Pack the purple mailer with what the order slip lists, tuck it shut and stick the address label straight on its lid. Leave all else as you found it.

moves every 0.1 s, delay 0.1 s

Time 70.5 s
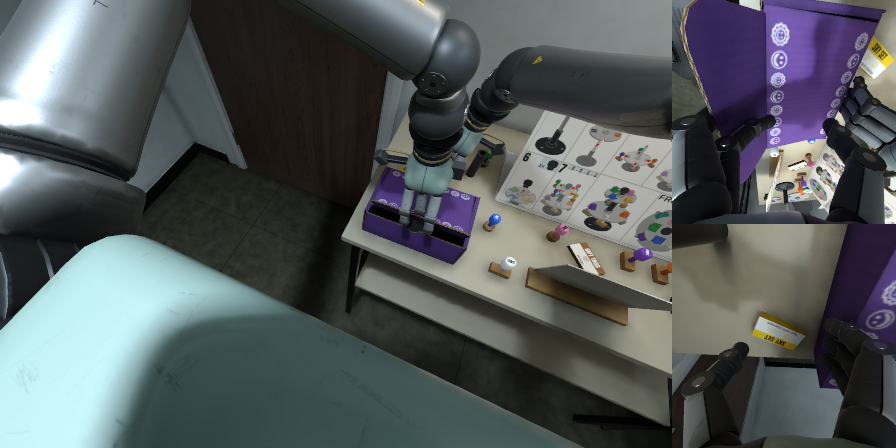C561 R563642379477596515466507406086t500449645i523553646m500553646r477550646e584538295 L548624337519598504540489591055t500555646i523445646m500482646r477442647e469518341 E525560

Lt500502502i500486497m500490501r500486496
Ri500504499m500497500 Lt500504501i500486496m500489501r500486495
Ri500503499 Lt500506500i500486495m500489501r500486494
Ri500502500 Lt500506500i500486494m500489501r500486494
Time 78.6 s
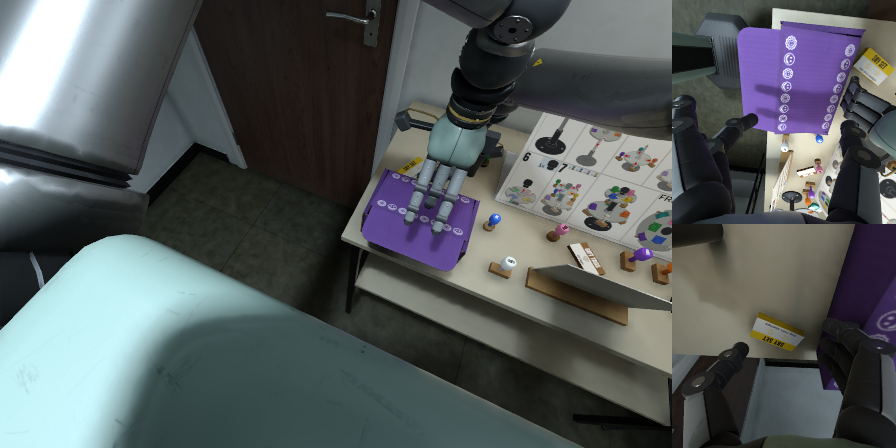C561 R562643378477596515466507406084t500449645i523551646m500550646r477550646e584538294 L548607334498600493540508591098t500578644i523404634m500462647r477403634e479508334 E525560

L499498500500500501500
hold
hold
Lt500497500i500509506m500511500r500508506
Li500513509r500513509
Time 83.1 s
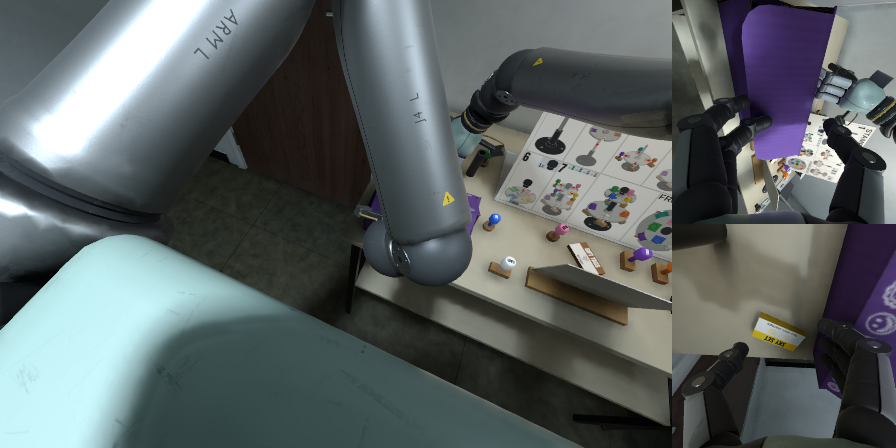C561 R563643379477596516466507406082t500448645i523545647m500549646r477550646e584539295 L545623327542569560529428563060t500556645i523454647m500479645r477458647e504513322 E525560

Ri500511499 L502496512499510490500i500495498m500492502
Ri500511499m500502501 L501497510498510491500i500494498r500493500
L501497509499509492500i500499498m500493502
Ri500510499m500499500 L502498508499508492500i500504500m500498502e436513525
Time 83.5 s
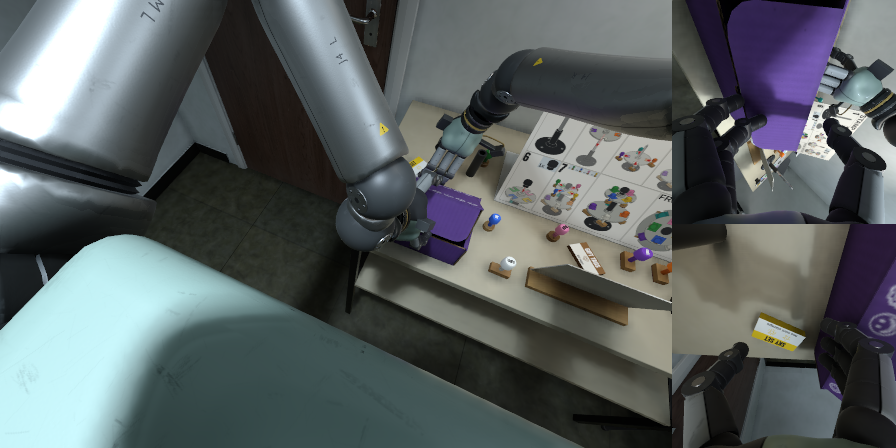C561 R563643378477596516466507406085t500448645i523549647m500551647r477550646e584538294 L546622332558564551528426561068t500556645i523447645m500471647r477452646e483513335 E525560

L503498507499508492500i500510501m500504501r500501500e438521522
L503498507499508492500e443527518
Ri500507498 L504498510497511491500i500506503e442533513
Ri500506498 L505499512496513490500i500505503m500504500e442536509
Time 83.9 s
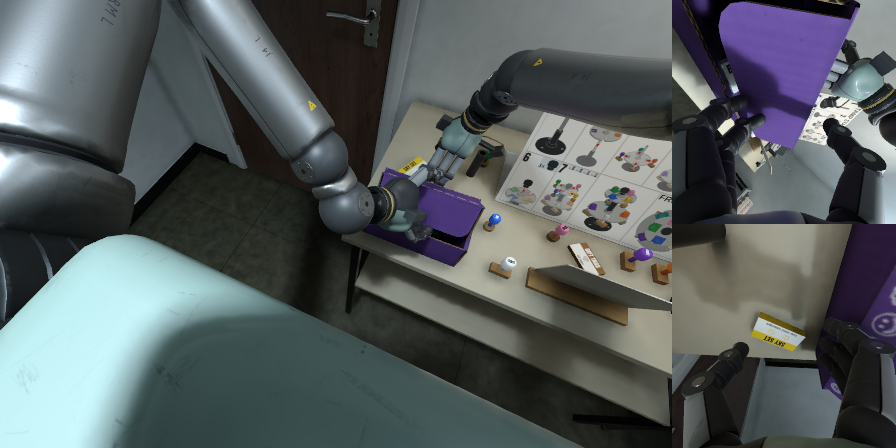C561 R563643378477596516466507406083t500449645i523552647m500550647r477550646e585538294 L547622335570558541527425560067t500556645i523452646m500471648r477452647e458521344 E525560

Ri500505498 L503497510498509492500i500505503m500504499
Ri500504499 Lm500505499
Ri500503499 L503498499501501498500i500505500
Ri500502500 L503499499i500502498m500503499
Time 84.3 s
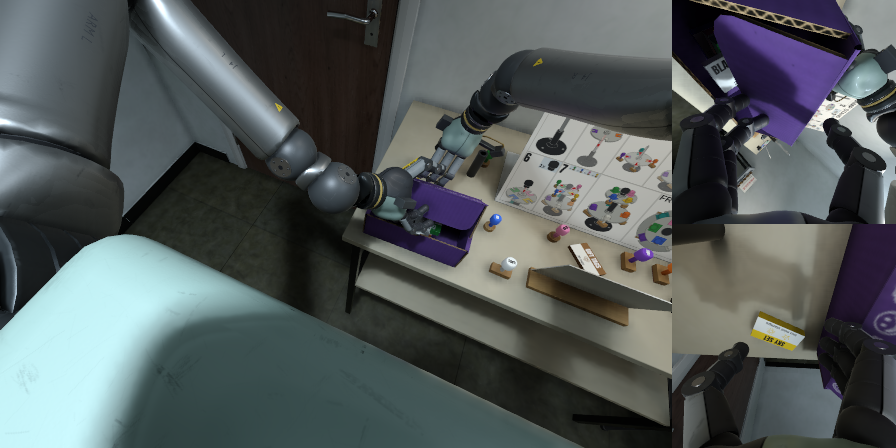C561 R563643378477596515466507406083t500449645i523553646m500550647r477550646e585538294 L548621338579553532527424559063t500556645i523453649m500475648r477452647e443530346 E525560

Ri500501500 Li500497497m500503499
L501499500500500500500i500495497
Ri500501500 L502500500497498505500i500495497e504492499
Ri500501500 L504500500493496511500i500499500e510485497
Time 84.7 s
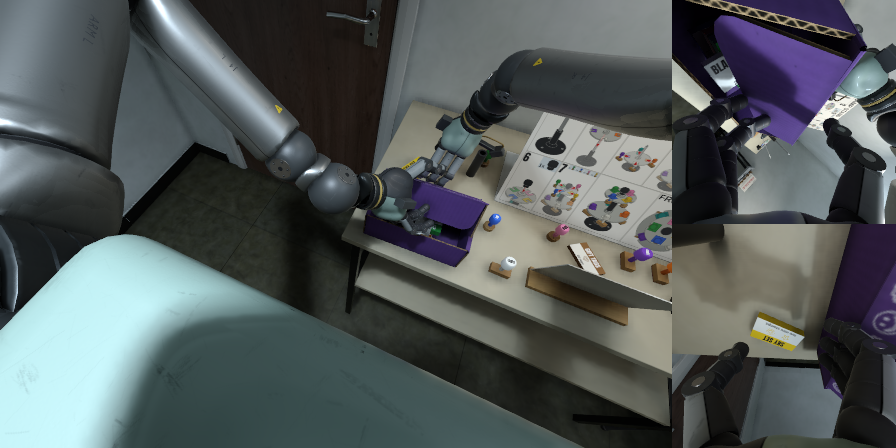C561 R563643378477596515466507406083t500449645i523552646m500550647r477550646e585538294 L548621338578554532527425560061t500556645i523451646m500477647r477452647e443530346 E525560

Ri500501500 L505501501491494515500i500502501m500501500e514484498
Ri500500501 L505501501490494516500e520489498
L504502501490493516500e522496500
L503503501490493516500e527495499
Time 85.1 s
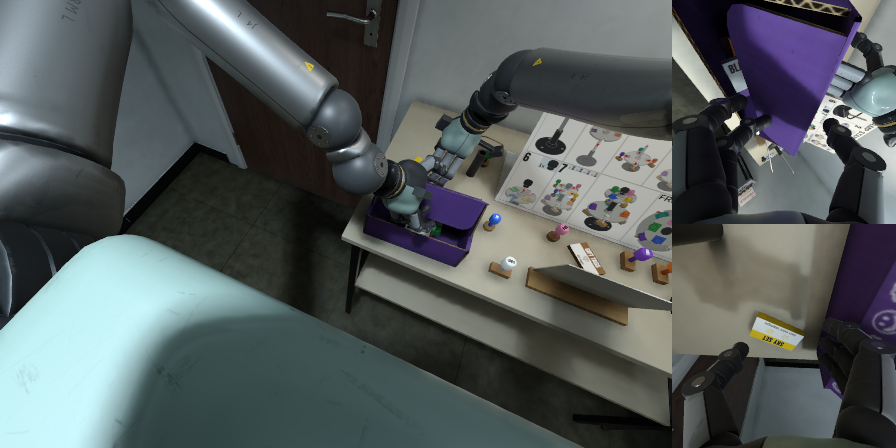C561 R562643378477596515466507406083t500449645i523551647m500550647r477550646e585538295 L549622338563573528536441572061t500556645i523451646m500478647r477452647e447525345 E525560

Ri500500499 L503504500490493516500
L503504500491493517500
L503505499491494517500
L503505499490494516500
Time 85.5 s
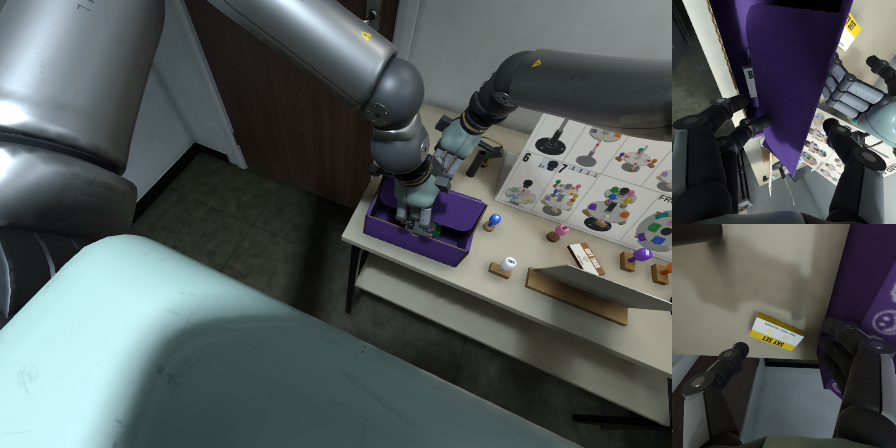C561 R562644378477596515466507406083t500449645i523550646m500550647r477550646e585539295 L550625338541589521540462583061t500556645i523452646m500478647r477452647e460521344 E525560

Ri500501500 L502505499490493516500
L502505499491494515500
L502504499494496510500
hold
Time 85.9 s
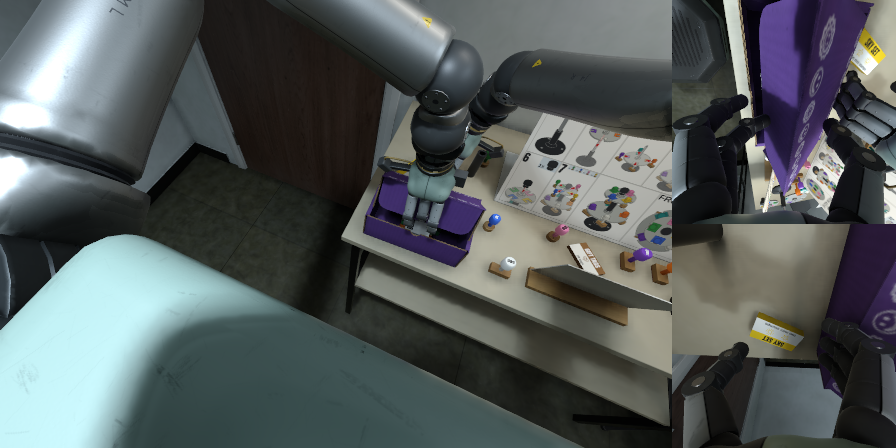C561 R562644378477596515466507406084t500448645i523550646m500550647r477550646e585539294 L550628338519598510539483591062t500556645i523452646m500477647r477452647e472520341 E525560

hold
hold
L499502499502500499500t500492499i500504500m500501499r500503500
L499504500505500498500t500488499i500506500r500505500
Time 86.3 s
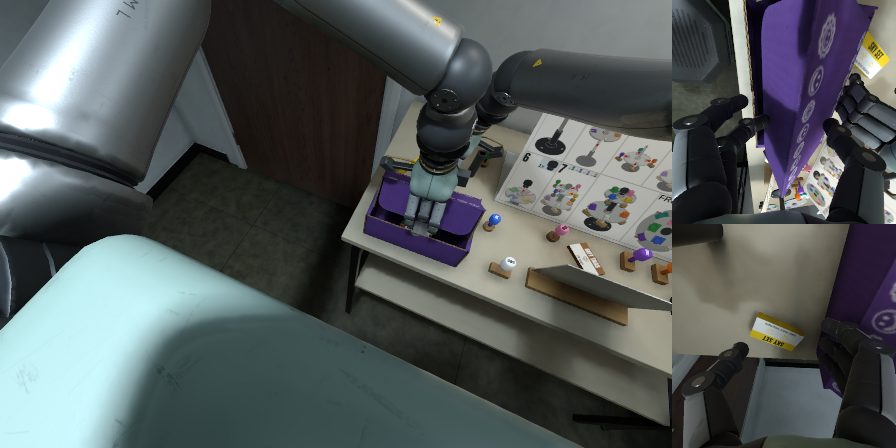C561 R562643378477596515466507406084t500448645i523550646m500550647r477550646e585538294 L550628338518598510538484591062t500556645i523452646m500476647r477452647e474520341 E525560

L499506500506499499500t500486500m500501500r500505500
L499506499506499499500t500493500i500506500m500501500r500505500
Ri500502500 L499507499507500499500t500500501i500505500m500501500r500505500
L499507498507500499500t500499500i500501500r500501500
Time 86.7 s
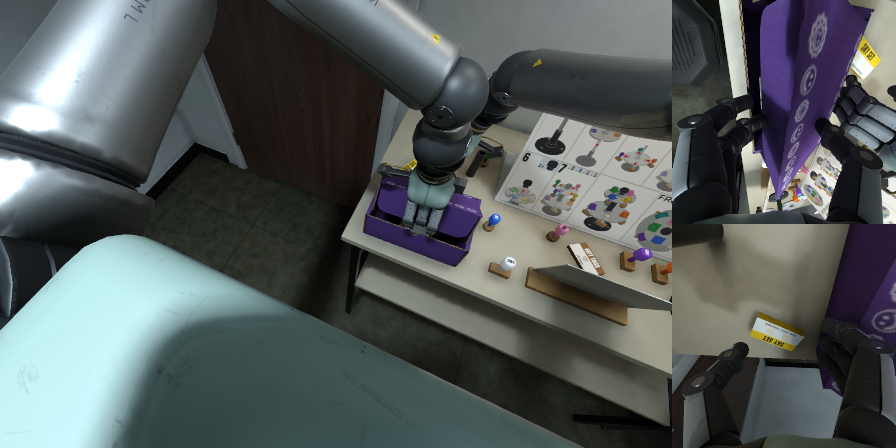C561 R562643378477596515466507406084t500448645i523549647m500550647r477550646e585539294 L550630338520596518537476590055t500546645i523458646m500473647r477458647e476521341 E525560

L500506499506499499500t500494500i500502501m500506499r500502500
L500506499505500499500
L499505499502500500500i500502500
Ri500503500 L499504497500499502500t500495500i500502500m500508499r500502500
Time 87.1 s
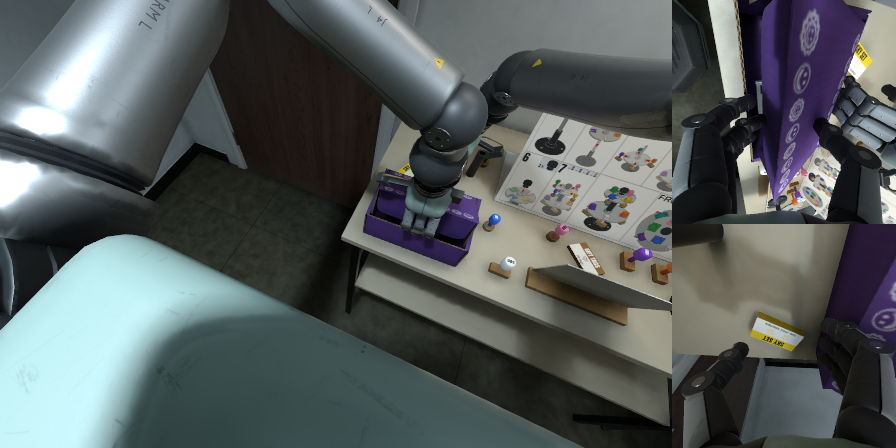C561 R562643378477596515466507406084t500448645i523549647m500550647r477550646e584539295 L550633338521594526537468587054t500544645i523461647m500473647r477460647e479522340 E525560

L499503496499499503500
L498504495497500503500
L498505495494500504500t500495500m500507498
L498506496490500505500t500496500e502504500
